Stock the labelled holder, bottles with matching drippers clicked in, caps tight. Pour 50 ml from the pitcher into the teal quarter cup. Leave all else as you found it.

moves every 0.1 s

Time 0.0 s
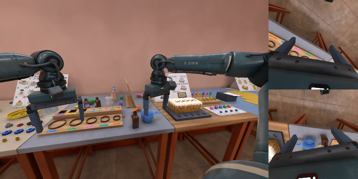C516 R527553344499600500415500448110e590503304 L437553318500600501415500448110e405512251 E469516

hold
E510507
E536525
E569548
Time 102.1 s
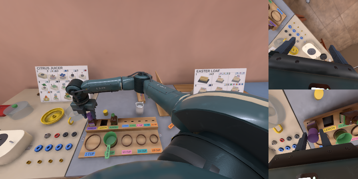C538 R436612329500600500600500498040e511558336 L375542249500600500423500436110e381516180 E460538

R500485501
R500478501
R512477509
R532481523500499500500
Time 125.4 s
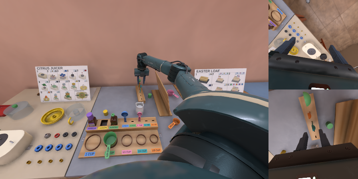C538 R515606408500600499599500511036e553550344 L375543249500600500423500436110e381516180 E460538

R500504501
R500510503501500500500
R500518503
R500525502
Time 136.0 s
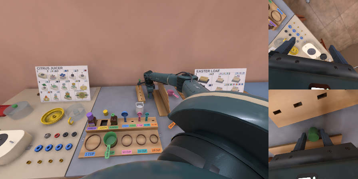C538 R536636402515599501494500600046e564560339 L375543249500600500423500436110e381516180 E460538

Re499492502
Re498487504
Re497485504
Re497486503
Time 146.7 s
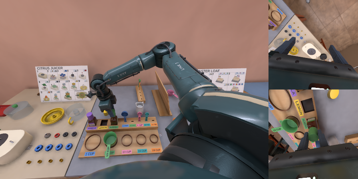C538 R469607332513599500495500600030e531528344 L375542249500600500423500436110e381516180 E460538

hold
R504504502
R504504501
hold
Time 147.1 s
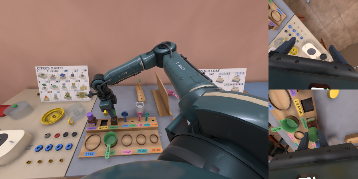C538 R470607332513599501495500600030e532528344 L375542249500600500423500436110e381516180 E460538

R503504500
R503504499
R502504498
R502504498
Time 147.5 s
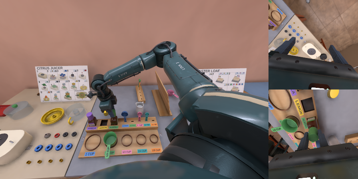C538 R470607331513599501495499600030e532528343 L375542249500600500423500436110e381516180 E460538

R502504498
R501504498
R500504498
R500504499
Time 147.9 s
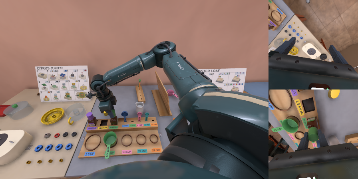C538 R469607331513599502495499600030e532528343 L375542249500600500423500436110e381516180 E460538

hold
R500504500
R499504500
R498504500
hold
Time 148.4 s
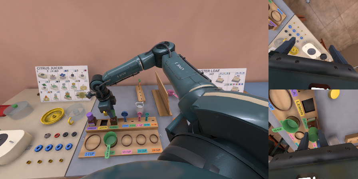C538 R469607331514599501495499600030e531528343 L375542249500600500423500436110e381516180 E460538

R499504500
R499504501
R499504502
hold
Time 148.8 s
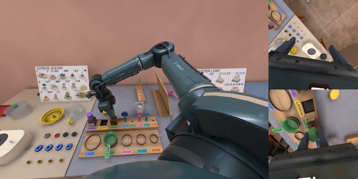C538 R468607331514599501495499600030e530528343 L375542249500600500423500436110e381516180 E460538

R500504501
hold
R501504502
R501504503
R501504503
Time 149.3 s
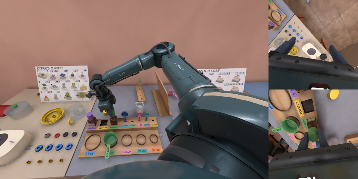C538 R468607332514599501495500600030e531528343 L375542249500600500423500436110e381516180 E460538

R501504503
R502504503
hold
hold
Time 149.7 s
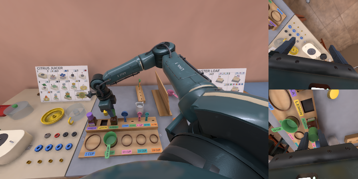C538 R469607332514599500495500600030e531528344 L375542249500600500423500436110e381516180 E460538

R502504504
hold
R502504503
R503504502
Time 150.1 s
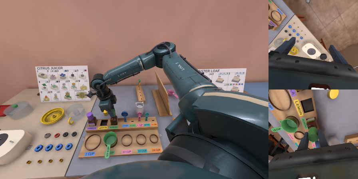C538 R469607332513599500495500600030e532528344 L375542249500600500423500436110e381516180 E460538

R504504502
R504504501
R503504500
hold
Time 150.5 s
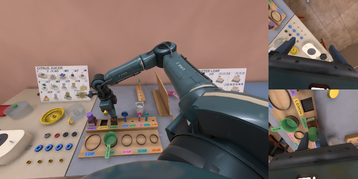C538 R470607332513599501495500600030e533528344 L375542249500600500423500436110e381516180 E460538

R502504500
R502504499
R502504499
R502504498
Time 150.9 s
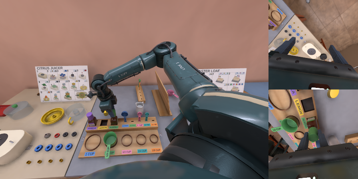C538 R470607331513599501495499600030e532528343 L375542249500600500423500436110e381516180 E460538

R501504498
hold
R500504499
hold
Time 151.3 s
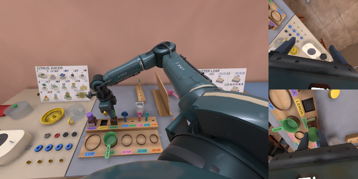C538 R469607331513599501495499600030e532528343 L375542249500600500423500436110e381516180 E460538

R501504499
R500504500
hold
R499504501
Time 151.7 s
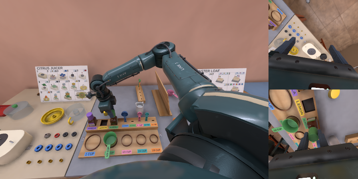C538 R469607331514599501495499600030e531528343 L375542249500600500423500436110e381516180 E460538

R499504501
R499504502
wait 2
R500504501
R501504501
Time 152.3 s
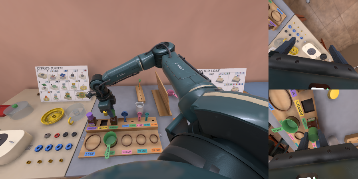C538 R469607331514599501495500600030e531528343 L375542249500600500423500436110e381516180 E460538

R502504500
R501504500500501500500
R500504500500502500500
R501504500
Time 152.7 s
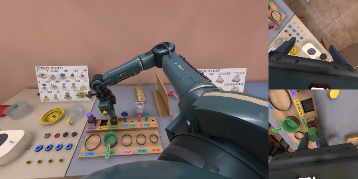C538 R469607331514599501496500600030e531528343 L375542249500600500423500436110e381516180 E460538

R501504500500499500500
R500504500500497500500
hold
R501504500500500500500
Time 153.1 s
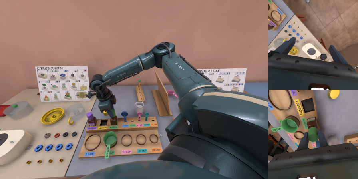C538 R469607331514599501494500600030e531528343 L375542249500600500423500436110e381516180 E460538

R501504500500503500500
hold
R500504499500500499500
R501504500500497499500
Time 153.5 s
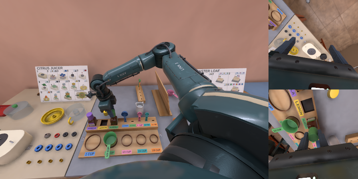C538 R469607331514599501496500600030e531529343 L375542249500600500423500436110e381516180 E460538

R500504500500497500500
R500504500500500500500
R501504500500503500500
R500504500500503500500
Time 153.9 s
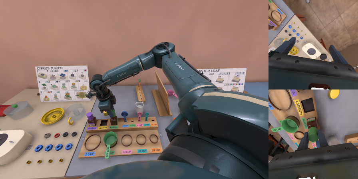C538 R469607331514599501496500600030e531529343 L375542249500600500423500436110e381516180 E460538

R500504500500501500500
R500504501500498500500
R501504501500496500500
R501504501501498500500
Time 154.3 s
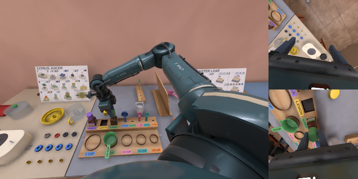C538 R469607332514599501494500600030e531529343 L375542249500600500423500436110e381516180 E460538

R501504501501502500500
R502504501500504500500
hold
R502504501500499500500
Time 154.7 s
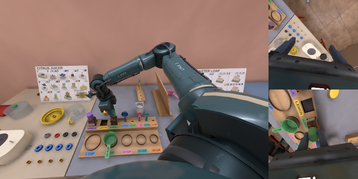C538 R469607332514599500497500600030e532529344 L375542249500600500423500436110e381516180 E460538

R502504500501496499500
hold
R501505500500501499500
R501504500500504500500
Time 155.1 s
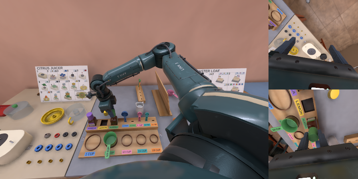C538 R469607331514599501494499600030e531529343 L375542249500600500423500436110e381516180 E460538

R501504499
R501504499500499500500
R500504500500497499500
R499504501
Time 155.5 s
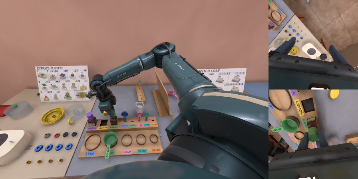C538 R469607331514599501495499600030e531529343 L375542249500600500423500436110e381516180 E460538

R499504501500500500500
R499504501500503500500
R500504501500503500500
R500504502500500500500
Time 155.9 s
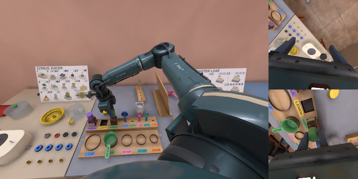C538 R469607332514599501497500600030e531529343 L375542249500600500423500436110e381516180 E460538

R501504502500497500500
R501504502
R501504502
R502504502501502500500
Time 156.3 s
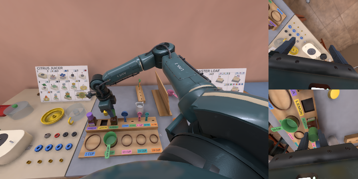C538 R469607332514599501494500600030e531529344 L375542249500600500423500436110e381516180 E460538

R502504502501504500500
R502504501501502500500
R502504501500498500500
R503504501500496500500
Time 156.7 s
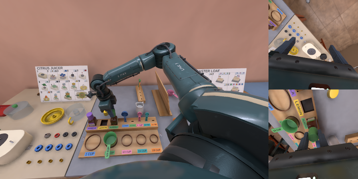C538 R469607332514599501495500600030e532529344 L375542249500600500423500436110e381516180 E460538

R503504500500498499500
R502504499501502499500
R501504498501504499500
hold
